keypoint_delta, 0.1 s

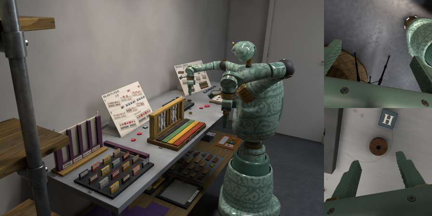R 250 760 2432, 0 100 0, 1 0 100, 56. L 324 564 1329, 0 100 -1, 28 1 96, 110. Base. Camera 839, 0 35 94, 100 0 0

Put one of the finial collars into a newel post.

R501512501498501502500500502 L500500500 B500500500
